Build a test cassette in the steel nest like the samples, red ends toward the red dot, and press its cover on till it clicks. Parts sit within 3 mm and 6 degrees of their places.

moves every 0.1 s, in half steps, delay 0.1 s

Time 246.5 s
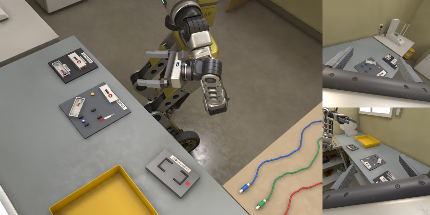C552 R449700567501519402404472494110e459753654 L501696445405522520519494598110e572750456

hold
B502500505
B507500519
B514500537
L501502497 B520501552
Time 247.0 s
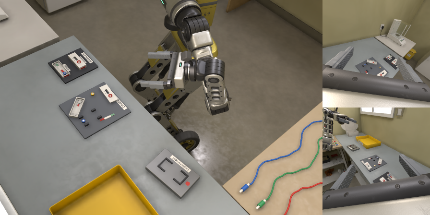C552 R447700563505519402405472490110e456753652 L504696443404522516515495599110e574750456

R499500496 B524502560
B524502562
L500500500 B522501558
B518500547
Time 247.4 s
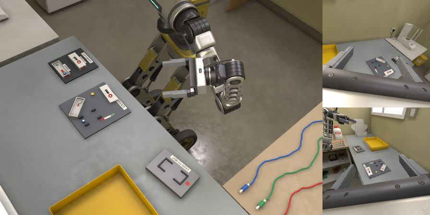C552 R442700541522519404408472473110e435753632 L519696433403522499497494600110e585750459

R500500502 B512500531
B504500513
R500500504 L498500500
hold
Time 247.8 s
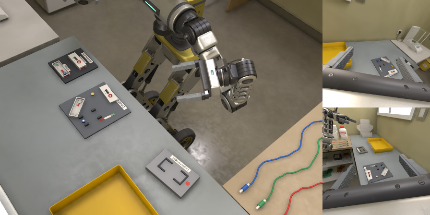C552 R440700532530519406410472466110e425753618 L526696430403522491490494599110e591750462

L498500500
hold
hold
hold
Le485506493
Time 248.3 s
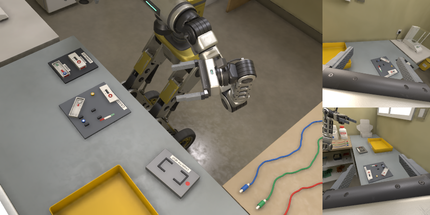C552 R441700533529519406410472466110e425753619 L526696431403523491490494599110e591750462

Le468510485
Le462512484
Le460510484
Le458508482
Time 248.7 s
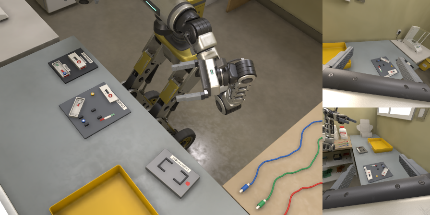C552 R441700533529519406410472466110e425753619 L526696431403522491490494599110e585752460

Le458506482
L498500500500500500460e458504484
L483504494500496498460e469502489
L456510482501492494460e485500493
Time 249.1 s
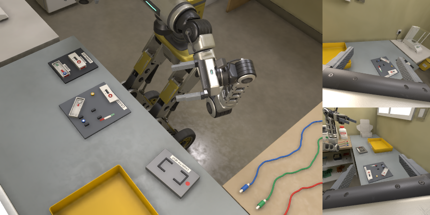C552 R441700533529519406410472466110e425753619 L525696431403522491489495599093e576753456

L431516473501488490472
L414520467501482488500
L408522463501480488500
L404524464503480488500
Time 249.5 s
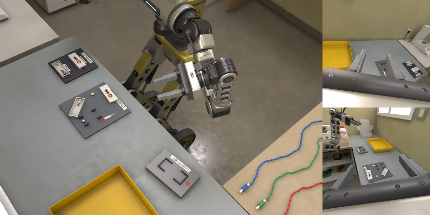C552 R441700533529519406410472466110e425753619 L510700424407530481478495598050e575752455

L404524466503480488500
L402524468503480488500e493454475
L403524472503480488500e481450472
L403524476505480487500e461454470
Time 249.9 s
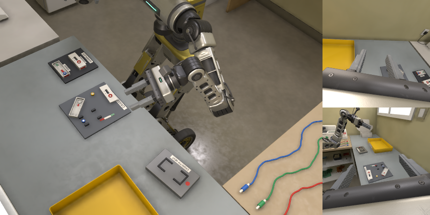C552 R441700533529519406410472466110e425753619 L488705417414540469464496593050e575744450

L402526484505480489500e435464471
L401530492507478487500e415476475
L404532504507476487500e398490484
L408532520509476485500
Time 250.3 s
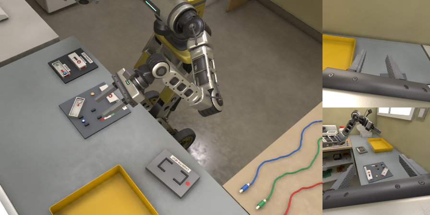C552 R441700533529519406410472466110e425753619 L468712414424550458449496586050e562736444

L416538539511474485500
L429540557511472485500
L447542572513470485500e409488515
L462544582514468482500e427470512
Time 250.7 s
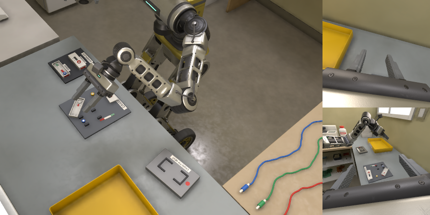C552 R441700533529519406410472466110e425753619 L451720424440562448433497574050e539735444

L473550585516468484500e437460511
L479556587516468484500e443460512
L481562584521466486500e442468518
L480566582523464486500e438470524
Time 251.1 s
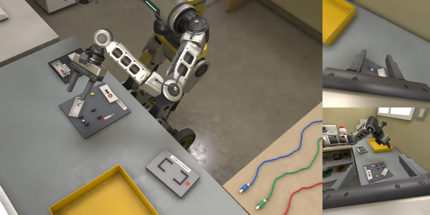C552 R441700533529519406410472466110e425753619 L445731442462574444416499555050e524728447

L478572577523466488500e441476528
L475578569521466490500e443480532
L474584559521468492500e451488531
L475590551521470494500e459490528
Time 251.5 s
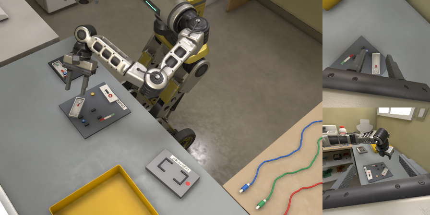C552 R441700533529519406410472466110e425753619 L440747458483585449405500531050e511722453

L480586536516480496500e474492519
L486572520508490499500e489500509
L493552507e496510504
L496534502
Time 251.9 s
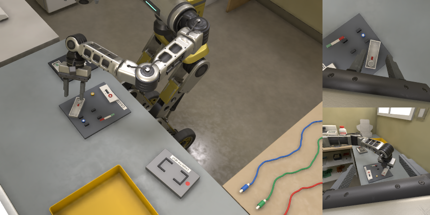C552 R441700533529519406410472466110e425753619 L436765464492589456402500518050e505721458

L498518502
L500508500
hold
hold
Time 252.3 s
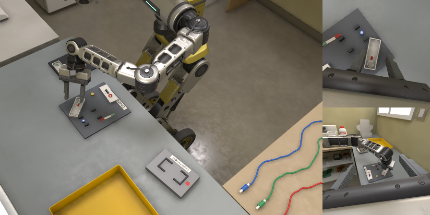C552 R441700533529519406410472466110e425753619 L435768465492589456402500518050e505723458

hold
L505506493
L511516489500498498500
L509524491
L504526498
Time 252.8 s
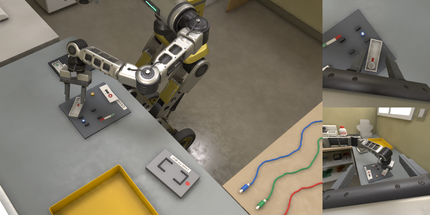C552 R441700533529519406410472466110e425753619 L437770463492589456402500518050e506724457

L502526500
L500526498
L500524498
L500520500
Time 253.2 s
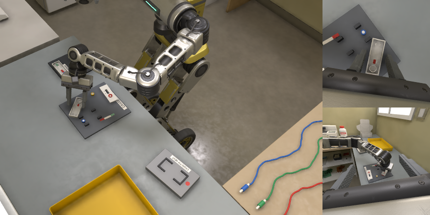C552 R441700533529519406410472466110e425753619 L437775463493589456401501517050e507727457

hold
hold
L500500502500500500482
hold
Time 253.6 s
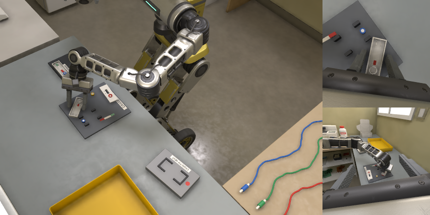C552 R441700533529519406410472466110e425753619 L437778463493589456401501517050e507728458

L500500500
hold
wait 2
L500486500
L502472498500502500500
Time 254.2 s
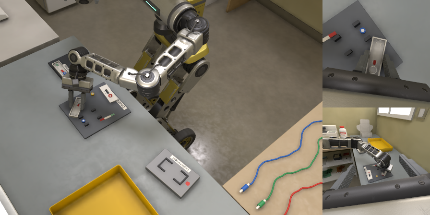C552 R441700533529519406410472466110e425753619 L437778463493589456401501517035e507728458

L513456489500508500500
L530450477500516500500
L552452460500530500500
L569460449500542498500
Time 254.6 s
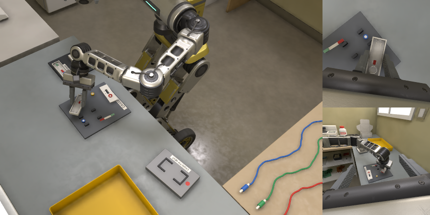C552 R440700533529519406410472466110e425753619 L440770460490589456403500523035e511724454

L578470442500550498500
L578476442502552496500
L578482442500554496500
L579486444500556498500
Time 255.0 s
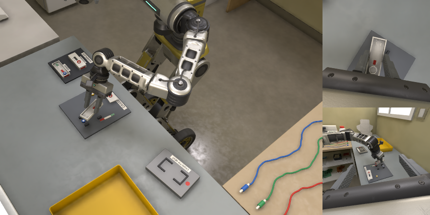C552 R441700533529519406410472466110e425753619 L456762449477590463417502556035e536720442

L579490446500556498500
L577492446498556496500
L575496446498556496500
L575498448500556496500
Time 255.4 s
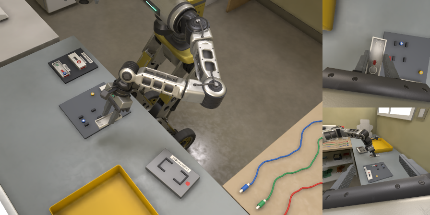C552 R441700533529519406410472466110e425753619 L473760437465590474447503585035e564718441

L575498448498556498500
L575498448498556498500
L577500448498556498500
L579502448496558498500
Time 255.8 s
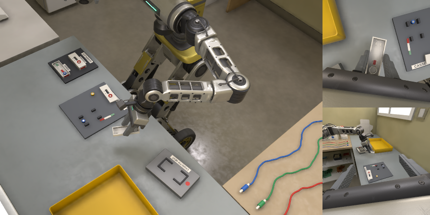C552 R441700533529519406410472466110e425753619 L490759425459590490486504599035e583716447

L581506445496558498500
L583508445498556498500
L585510445498556498500
L587512443496554498500
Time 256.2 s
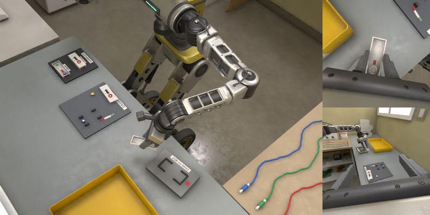C552 R441700533529519406410472466110e425753619 L508760414458591506527506596035e590714450

L587518443496552500500
L583526445498546500500
L566534455498532498500
L545538467498518498500
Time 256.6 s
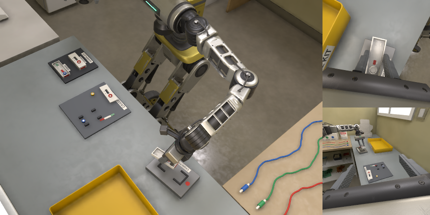C552 R441700533529519406410472466110e425753619 L526764401463591520561508579035e588715449

L524534483498508498500
L508526495
L500514500
hold
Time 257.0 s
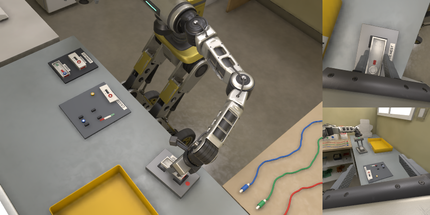C552 R441700533529519406410472466110e425753619 L533771397465591522567508574035e586717448

hold
L500500500500502500500
hold
hold
